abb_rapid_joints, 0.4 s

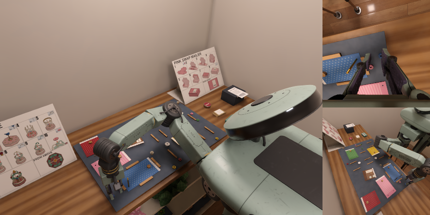R joints 8 112 -73 110 -64 97 -60, 487 335 877, 0 0 -100, 22 97 0, 26. Torso joints 499. Base. Camera -26 522 1685, 62 -51 -60, -64 -77 1
MoveAbsJ [8.2,111.7,-73.1,109.8,-63.6,97.4,-60.5], vmax, fine, tool0;
g_MoveTo 26.2;
Set_torso [499.2];
Set_base [0.0,0.0,0.0];

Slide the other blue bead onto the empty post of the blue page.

MoveAbsJ [7.8,111.7,-73.4,109.0,-64.0,97.4,-60.9], vmax, fine, tool0;
Set_base [-0.1,0.0,0.0];
